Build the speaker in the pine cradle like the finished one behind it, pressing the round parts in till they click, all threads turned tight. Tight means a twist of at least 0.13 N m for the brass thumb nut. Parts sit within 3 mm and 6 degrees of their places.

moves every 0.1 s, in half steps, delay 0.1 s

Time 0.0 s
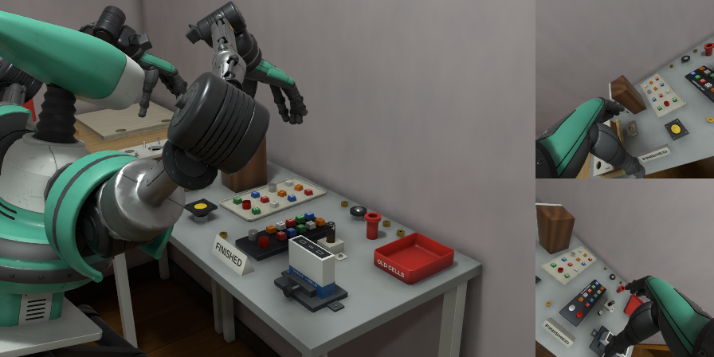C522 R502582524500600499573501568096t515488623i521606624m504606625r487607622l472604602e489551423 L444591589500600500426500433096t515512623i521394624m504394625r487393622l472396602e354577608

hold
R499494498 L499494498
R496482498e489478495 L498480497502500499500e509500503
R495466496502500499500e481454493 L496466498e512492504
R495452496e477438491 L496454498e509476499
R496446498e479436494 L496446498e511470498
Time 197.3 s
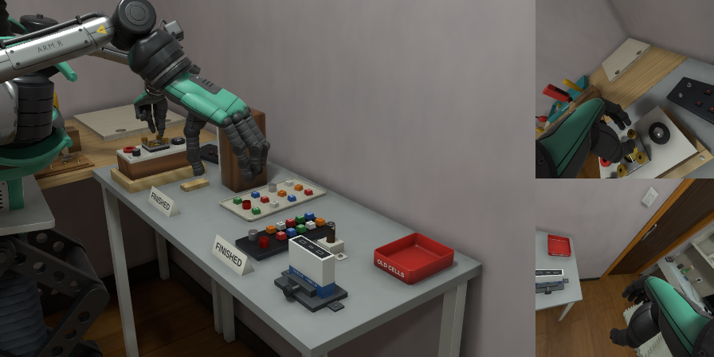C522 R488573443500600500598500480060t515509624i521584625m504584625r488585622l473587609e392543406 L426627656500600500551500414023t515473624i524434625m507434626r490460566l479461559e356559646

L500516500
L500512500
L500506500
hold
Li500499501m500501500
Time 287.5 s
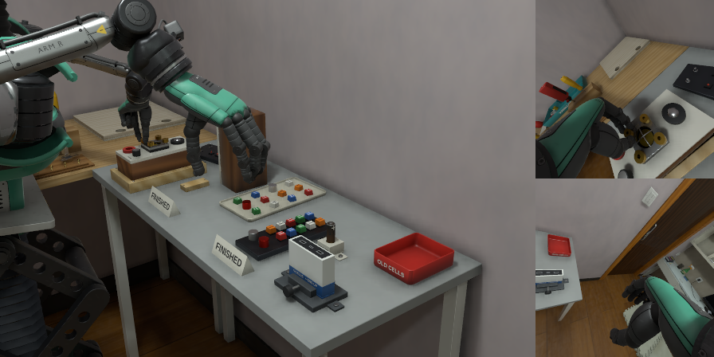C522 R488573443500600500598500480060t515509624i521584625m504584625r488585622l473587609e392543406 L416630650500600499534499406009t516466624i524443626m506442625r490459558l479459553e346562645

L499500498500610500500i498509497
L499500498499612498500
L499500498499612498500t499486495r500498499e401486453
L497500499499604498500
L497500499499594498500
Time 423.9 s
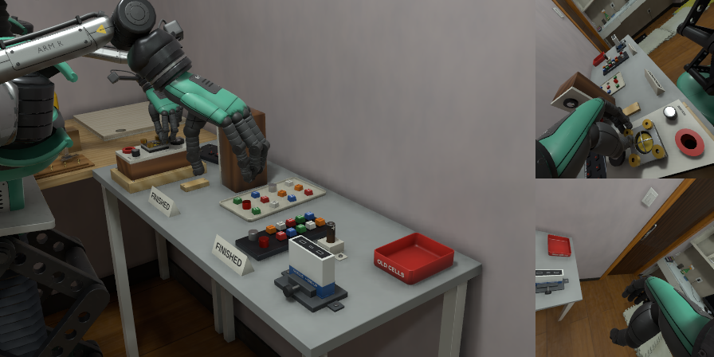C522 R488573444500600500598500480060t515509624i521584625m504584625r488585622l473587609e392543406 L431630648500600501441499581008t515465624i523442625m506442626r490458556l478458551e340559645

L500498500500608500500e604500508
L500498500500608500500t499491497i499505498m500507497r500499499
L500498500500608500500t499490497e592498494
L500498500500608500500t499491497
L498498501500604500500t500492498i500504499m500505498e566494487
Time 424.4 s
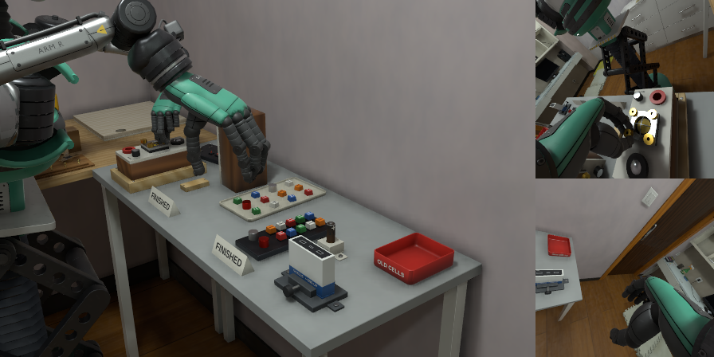C522 R488573443500600500598500480060t515509624i521584625m504584625r488585622l473587609e392543406 L431630647501600500536500593009t515466624i523442625m506442626r490457556l478458551e365559646

L499500498501570502500t500497499i500502499m500502499
L500500500501528502500t501500500i500499500m500499500
Lt500501500i499498500
L498498501500500500500t500501500i499498500m500498500
Lt499502500i500498500m500497500
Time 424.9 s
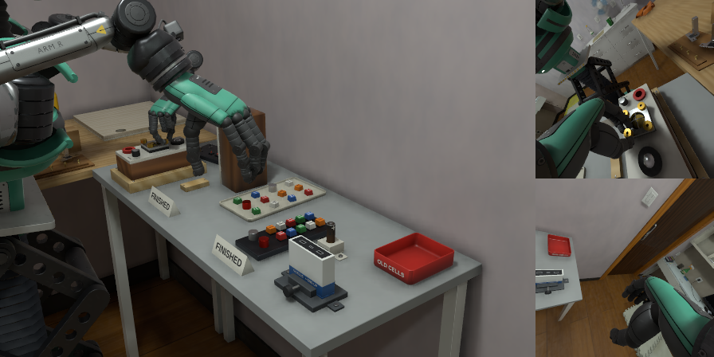C522 R487573443500600500598500480060t515509624i521584625m504584625r488585622l473587609e392543406 L432630647500600500570500571012t515468625i524440625m506441626r490457556l478458551e375559644

Lt500505500i500495500m500493500r500501501l500500501
Lt500506499i500494500m500492499r500502504l501502503
Lt500504499m500495499r500503505l501503504
L500492500t500501500m500499500r500501506l501503504
L500480500l500501504
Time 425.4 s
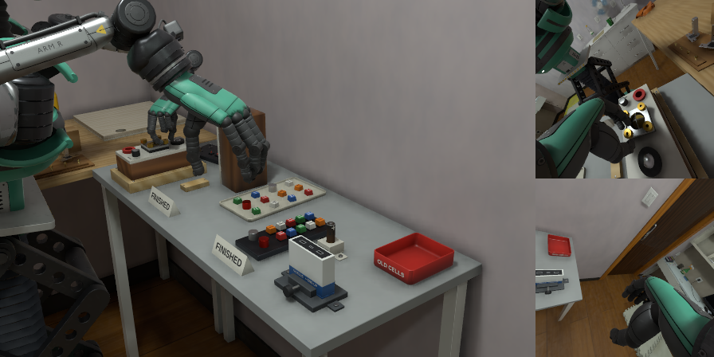C522 R487573443500600500598500480060t515509624i521584625m504584625r488585622l473587609e392543406 L431630647500600500570500571025t515473624i523434625m506433625r490460560l479461554e375559644

L500478500500476500500r500500502l500500503
L499488498500434500500r500500502l500499503e462496508
L497496499500404500500r500500502l500500502e440498511
L497498502500392500500
L498498501500390500500r500500502
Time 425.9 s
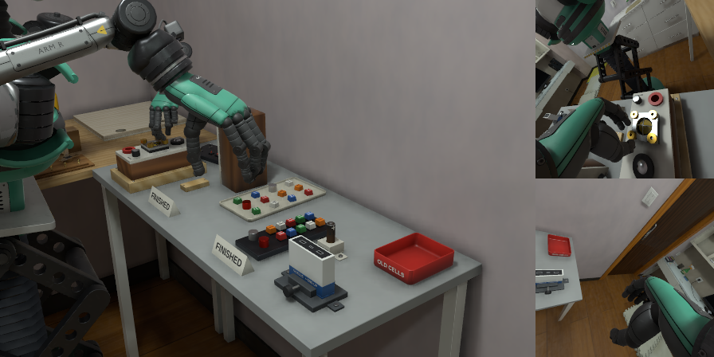C522 R488573443500600500598500480060t515509624i521584625m504584625r488585622l473587609e392543406 L431627647500600501527499596024t515473624i523434625m506434626r490460564l478461559e367558646

L496500498498390501500
L498500497499390498500
L499500498499390498500
L499498498499392498500
L498498497500394500500
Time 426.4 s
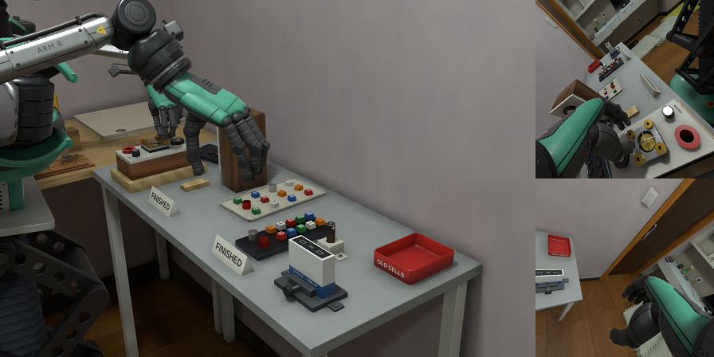C522 R487573443500600500598500480060t515509624i521584625m504584625r488585622l473587609e392543406 L431627648499600500433499574024t515473624i523434625m506434626r490460566l478461559e342559645

L498500497500398500500
L501500497502408499500
L501500497502416499500
L501498497500420500500
L501500497500420500500
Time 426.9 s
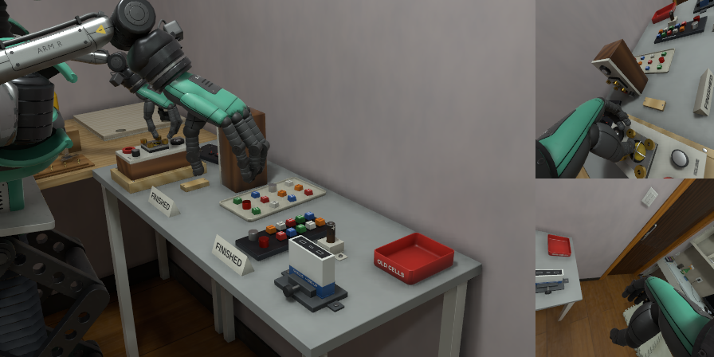C522 R487573443500600500598500480060t515509624i521584625m504584625r488585622l473587609e392543406 L430627647499600500400499498024t515473624i523434625m506434626r490460566l478461559e325560639

L502500499500418500500
L503498501502412499500
L503498501502406499500
L503498501501400502500e569498528
L501500502501394502500e593490532
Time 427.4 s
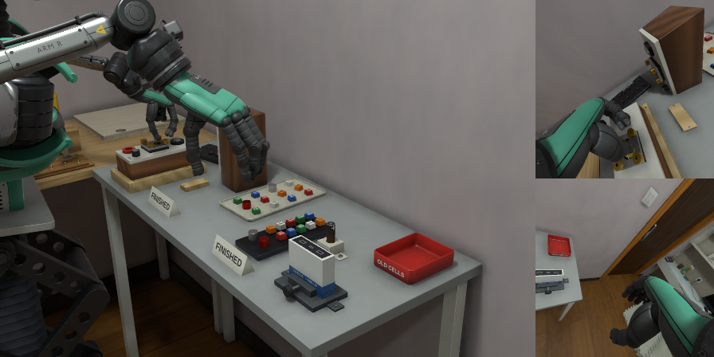C522 R487573443500600500598500480060t515509624i521584625m504584625r488585622l473587609e392543406 L431627646500600499432500427024t515473624i523434625m506434626r490460566l478461559e328560641

L502498503501392502500
L502500503502390503500
L501500502501390504500
L500500500499390503500e607500501
L500500500499390503500
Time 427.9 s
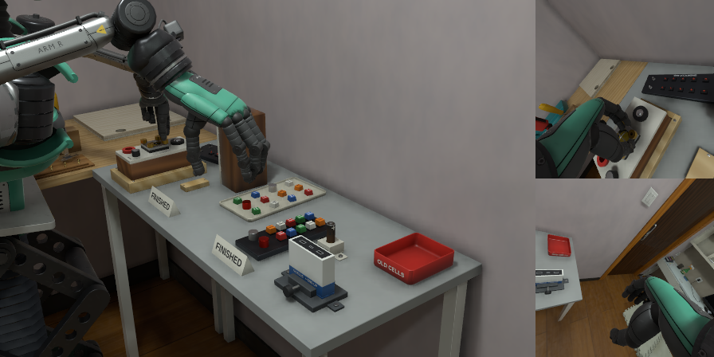C522 R488573443500600500598500480060t515509624i521584625m504584625r488585622l473587609e392543406 L431627647501600500524499403024t515473624i523434625m506434626r490460566l478461559e354558646

L503498501499392503500
L502500499499422503500
L502500499499466503500
hold
hold
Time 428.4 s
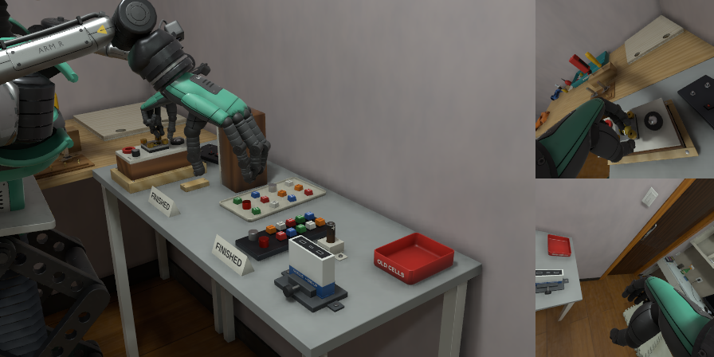C522 R488573443500600500598500480060t515509624i521584625m504584625r488585622l473587609e392543406 L432627647500600500578500437024t515473624i523434625m506434626r490460566l478461559e370561645

L500506500500500500500
L503512501e504496499
L503516501
L500516500t500497500i500502500m500503500
Lt500495500i500504500m500505500
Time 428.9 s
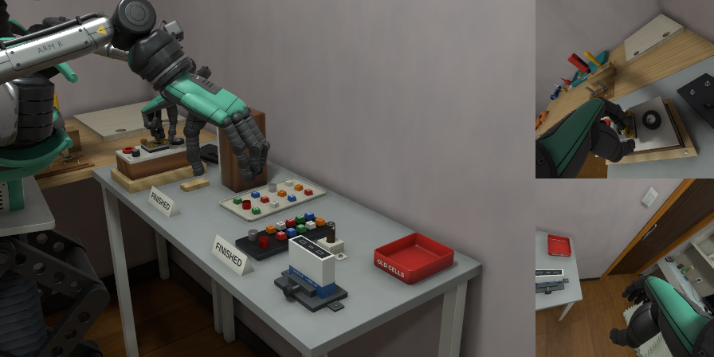C522 R488573443500600500598500480060t515509624i521584625m504584625r488585622l473587609e392543406 L432629647500600500578500438024t515473624i523434625m506434626r490460566l478461559e371560645

L498502501t500495500m500506500
Lt500495500i500504500m501506500
Lt500495500i500504500m501506500
L500500500t500495500i500504500m500506500
L500500500500508500500t500500499i500504500m500501499
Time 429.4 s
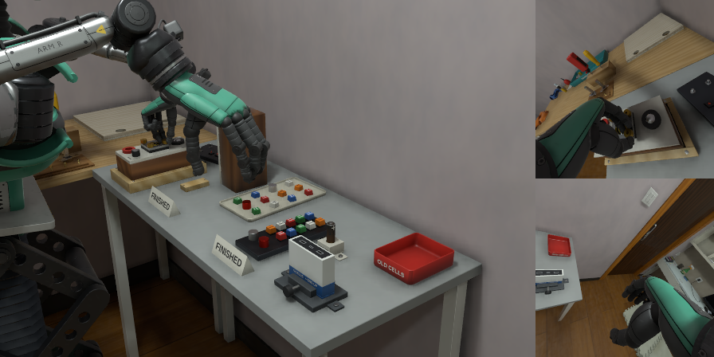C522 R487573443500600500598500480060t515509624i521584625m504584625r488585622l473587609e392543406 L432630647500600500578500437012t515467625i523439625m507441626r490460566l478461559e371561645

L500500500500544500500t500497499i500501500m500503498
L498502501500584500500t500491497i500502499m500505497r500500499
L497500499499604498500t501485496i499504498m499508497r500500497l501499498
L497500499499608498500t501483495i499505498m499509497l501499497e410488505
L498500501500608500500r500500497
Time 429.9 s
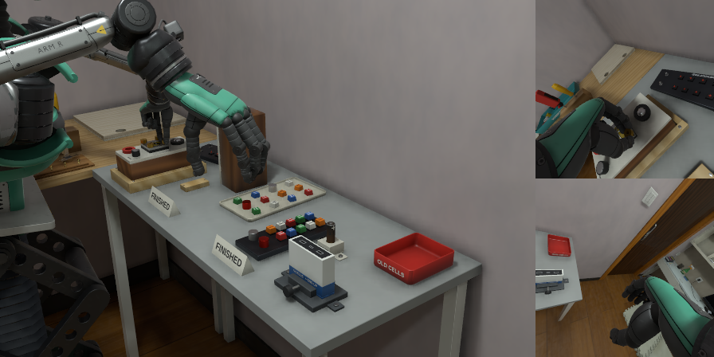C522 R487573443500600500598500480060t515509624i521584625m504584625r488585622l473587609e392543406 L432630647500600499527499404009t516466624i523441625m506442626r490460564l479461558e361560646

L498500501500608500500i499506498r500500497l501500498
L498500501499608498500t499485495l500500498
L500500500499608498500r500500497l500500498
L500500500499604498500
L499500498499598498500r500500497l500499498
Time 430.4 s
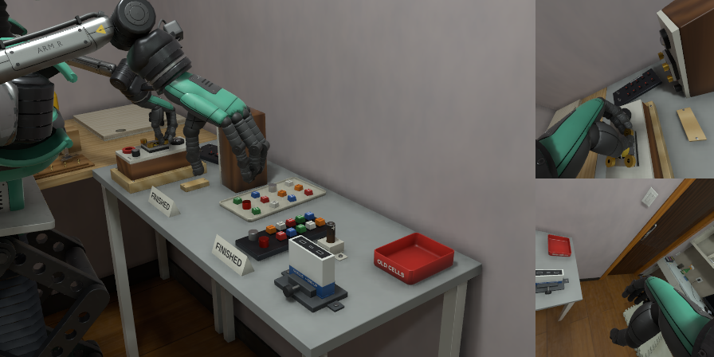C522 R487573443500600500598500480060t515509624i521584625m504584625r488585622l473587609e392543406 L431630647499600500434499425008t516465624i523441625m506442626r491460560l479460555e335560643

L499500498499590498500
L499500498498582497500
L500500500496576498500t499486495r499499498l500499498
L500500500497574499500
L500500500500576500500
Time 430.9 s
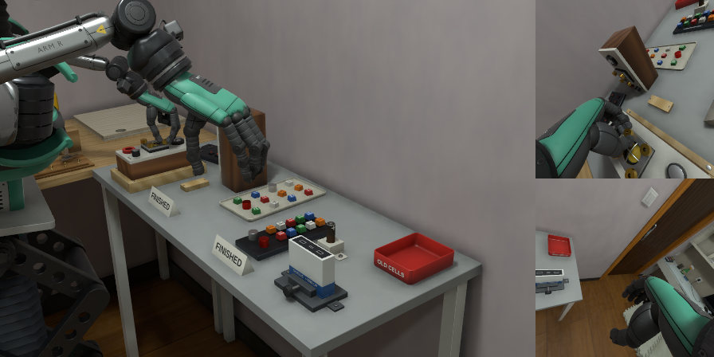C522 R487573444500600500598500480060t515509624i521584625m504584625r488585622l473587609e392543406 L431630647499600500400499492008t515465624i523441625m506442626r490459557l478459552e325560639

L499500498499580498500r500498499
L499500498499588498500
L502500499499596498500e567494525
L502500499499604498500
L500498500500608500500
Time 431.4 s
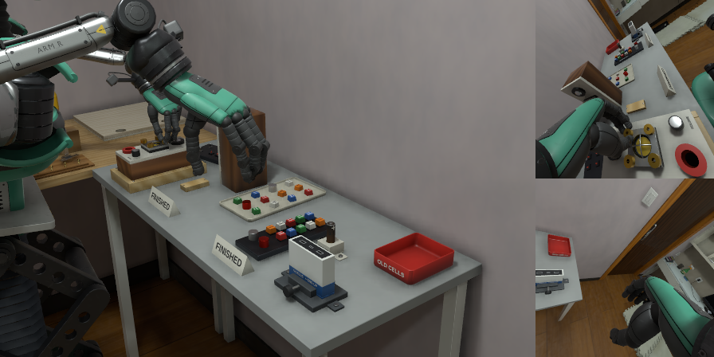C522 R487573444500600500598500480060t515509624i521584625m504584625r488585622l473587609e392543406 L431630648499600500425500566008t515465624i523441625m506442626r490457556l478459551e335560643

L500500500500608500500
L500500500500608500500t499487496i499505499e603496506
L499500498500610500500t500485495i499505498m500508496
L500500500502610499500
L500500500502610499500e582496489
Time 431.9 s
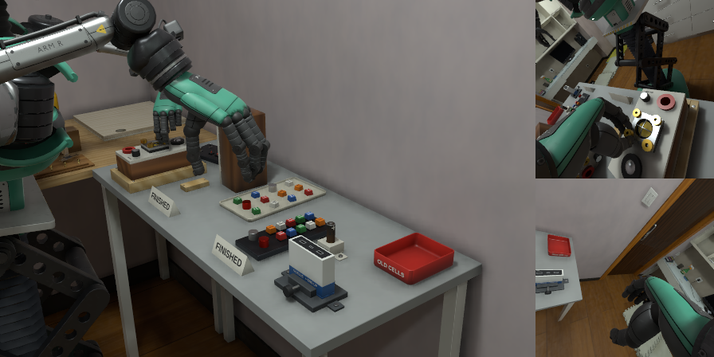C522 R488573443500600500598500480060t515509624i521584625m504584625r488585622l473587609e392543406 L431630647500600500515500599008t515466624i523442625m506442626r490457556l478459551e361559646

L499500498501606502500t500487496i499504499m500507497
L499500498501574502500t500495499i500502500m500503499
L499500498501532502500t499500500i500499500m500499500
Lt499501500
L498500501t499501500i500498500m500498500
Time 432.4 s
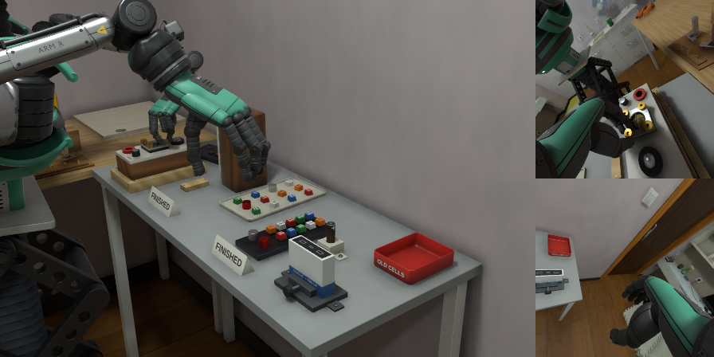C522 R488573443500600500598500480060t515509624i521584625m504584625r488585622l473587609e392543406 L432630647500600499571500571011t516467625i524441625m506442626r490457556l478459551e375559644

Lt499501499i500497500m500497500
Lt499503499i500495500m500494500
Lt500506499i500494500m500491499r500503503l500501504
Lt500504500i500496501m500494500r500502506l500501503
L500492500m500497500r500501505l501502506
L500480500r500500503l501501504
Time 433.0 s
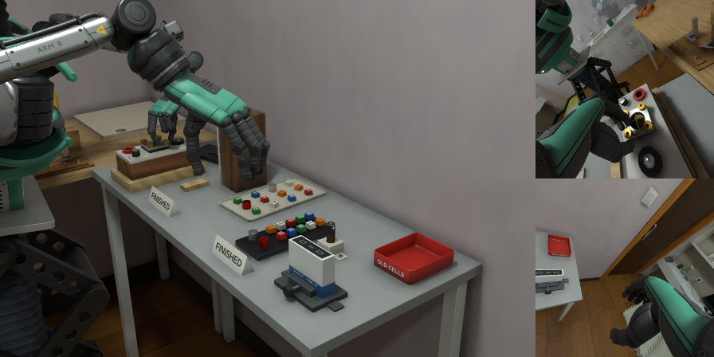C522 R487573443500600500598500480060t515509624i521584625m504584625r488585622l473587609e392543406 L431631647500600500571500571024t515473624i523434625m506433625r490460559l478460554e375559644

L500476500502476499500m500501500r500500502l500500503
L500486500502434499500r500500502l500500502e461496509
L498496501500402500500r500500502l500500502e440496511
L497500502498392501500r500500502
L497498502499390498500r500500502
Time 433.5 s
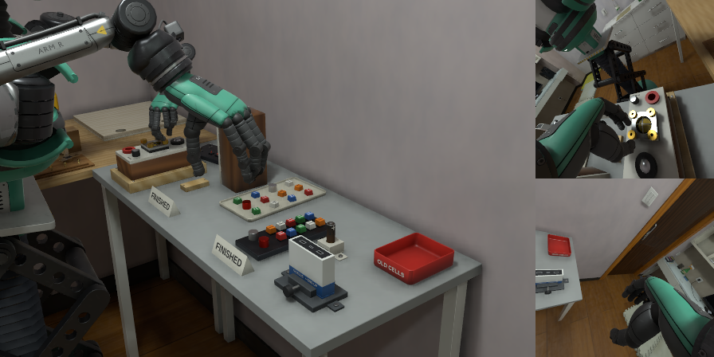C522 R488573443500600500598500480060t515509624i521584625m504584625r488585622l473587609e392543406 L432627647500600501536499593024t515473624i524434626m506434625r490459563l478461559e368557646

L496500498499390498500r500500502
L498498497500390500500
L499498498500388500500
L499500498499390498500
L499500498499396498500
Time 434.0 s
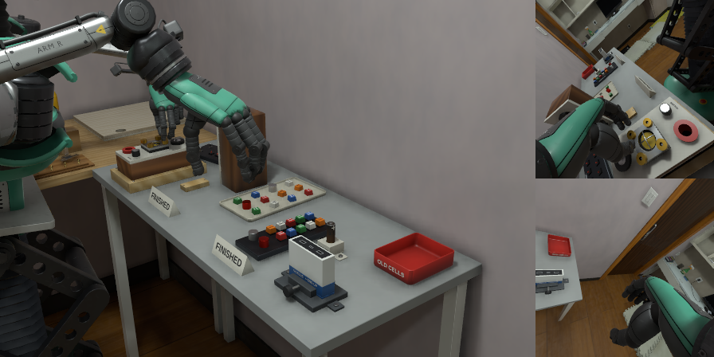C522 R487573443500600500598500480060t515509624i521584625m504584625r488585622l473587609e392543406 L431627647499600501440499580024t515473624i523434626m506434625r490459566l478461559e342559645

L499500498500402500500
L501500497502410499500
L501498497502416499500
L501498497500418500500
L501500497500420500500
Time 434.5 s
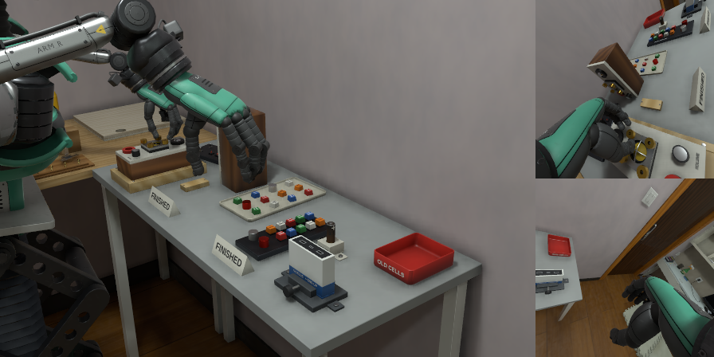C522 R487573443500600500598500480060t515509624i521584625m504584625r488585622l473587609e392543406 L431627647499600500400499506024t515473624i523434626m506434625r490459566l478461559e325560639

L502500499500420500500
L501498502500414500500
L501498502500406500500
L503500501503398501500e567498528
L503500501501392502500e596488532
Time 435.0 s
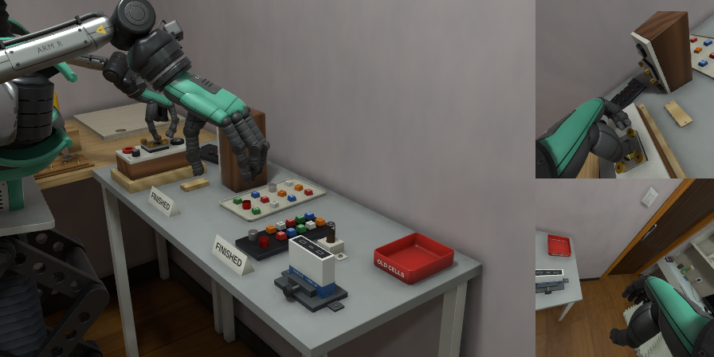C522 R487573443500600500598500480060t515509624i521584625m504584625r488585622l473587609e392543406 L431627646500600499424499435024t515473624i523434626m506434625r490459566l478461559e328560641

L502500503501390502500
L501500504502388503500
L501500502501388504500
L500498500501390504500
L500500500499390503500e595502494
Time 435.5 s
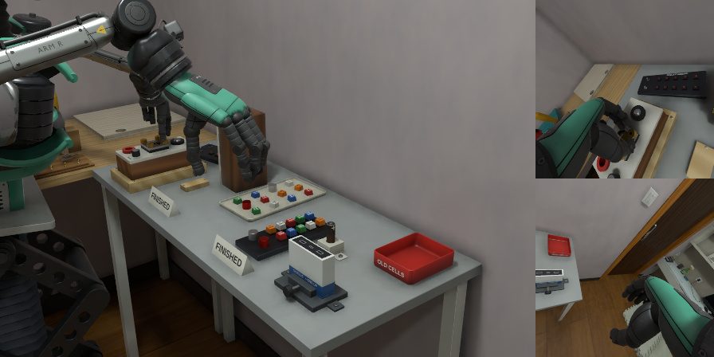C522 R488573443500600500598500480060t515509624i521584625m504584625r488585622l473587609e392543406 L431627647501600500514499401024t515473624i523434626m506434625r490459566l478461559e354558646

L502500499499390503500
L502498499499418503500
L502500499499462503500
hold
hold
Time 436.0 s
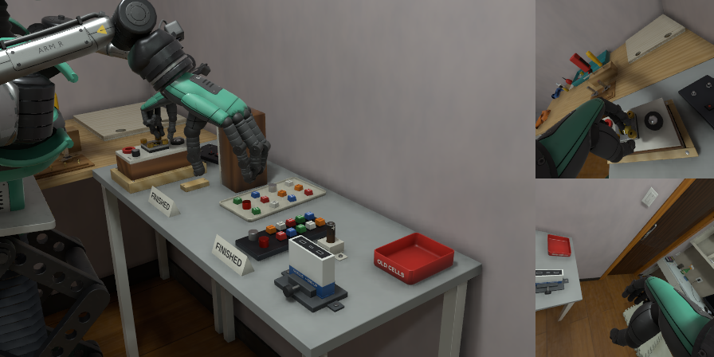C522 R488573443500600500598500480060t515509624i521584625m504584625r488585622l473587609e392543406 L432627646500600500579500439024t515473624i523434626m506434625r490459566l478461559e371560645

hold
L500506500
L501514502
L499518503
L501516502
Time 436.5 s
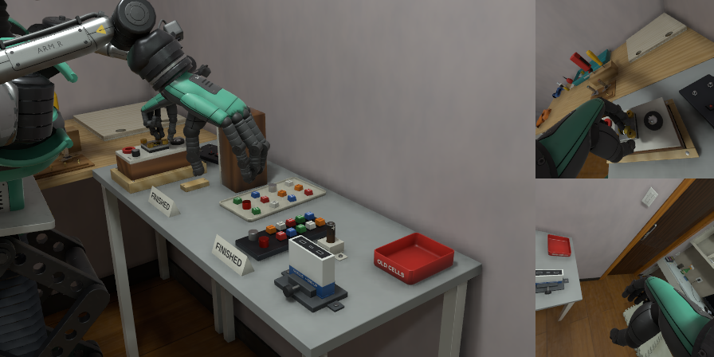C522 R487573443500600500598500480060t515509624i521584625m504584625r488585622l473587609e392543406 L432628647500600500579500439024t515473624i523434626m506434625r490459566l478461559e371560645

L500510500
hold
hold
Lt500497500i500504500m500503500
Lt500495500i500507500m500505500
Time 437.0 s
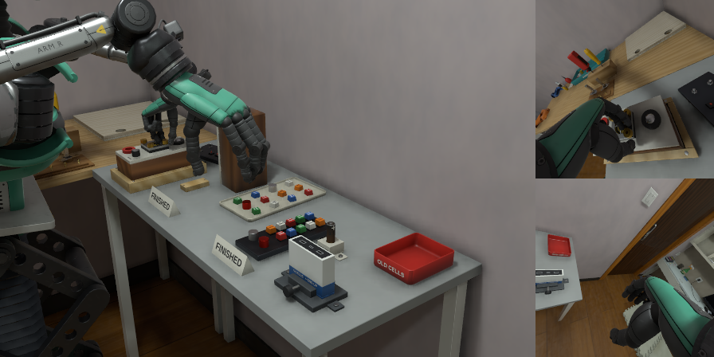C522 R487573443500600500598500480060t515509624i521584625m504584625r488585622l473587609e392543406 L432631647500600500579500439024t515473624i523434626m506434625r490459566l478461559e371561645

L498498501t500495500m500505500
Lt500495500i500507500m500505500
Lt500496500i500507500m500505500
Lt500501500i500507499m500505500
Lt500501500i500502499m500506500
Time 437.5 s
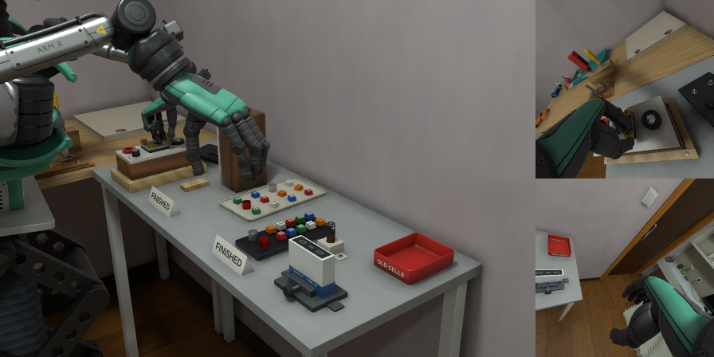C522 R487573443500600500598500480060t515509624i521584625m504584625r488585622l473587609e392543406 L432631647500600500579500439012t515468625i524442627m506440626r490459566l478461559e371561645

Lt501491498i499506498m500503498
Lt502481494i498509496m500506496r500500497l501500498
Lt502475491i497512495m500508494
Lt501484495i498509497m500506497r500500497l501500497
Lr500500497
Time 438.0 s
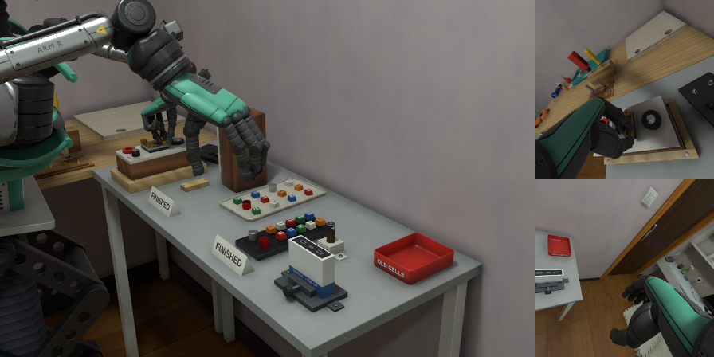C522 R487573443500600500598500480060t515509624i521584625m504584625r488585622l473587609e392543406 L432631647500600500579500439008t515466624i524444626m506442625r490459564l479460558e371561645

Ll501500498
Lt502485495r500500497l500500498
hold
Lr500500497l500500498
hold
L500498500500506500500r500499498l500499498
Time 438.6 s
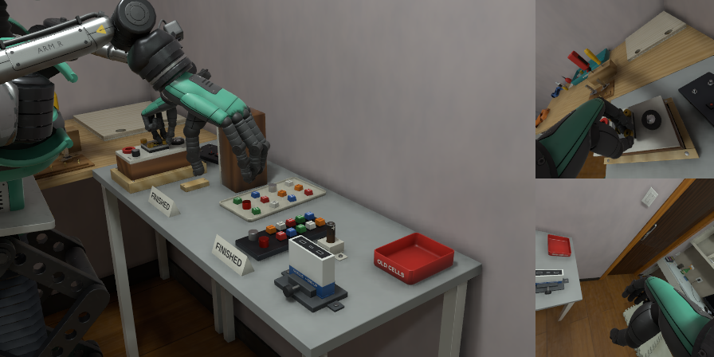C522 R487573443500600500598500480060t515509624i521584625m504584625r488585622l473587609e392543406 L432631647500600500579500439008t515466624i525444626m506442625r490460559l479460554e371561645

L498498501500544500500
L498500501499586498500e446482509
L497500499499606498500t502484494i497510496r499499499l500499499
L497500499500608500500t503481493m499508496
L497500499500610500500t503479492i497512495m499509496l500499499
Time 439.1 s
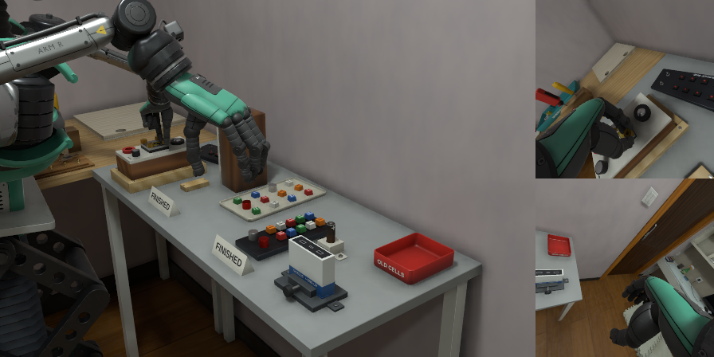C522 R487573443500600500598500480060t515509624i521584625m504584625r488585622l473587609e392543406 L432631647500600500529500404008t515466624i525444626m506442625r490458557l478459552e362559646

L497500499499610498500r500499499
L497498499499610498500t502479492
L497498499499608498500i496512495r500499499
L497500499499604498500
L497500499499600498500
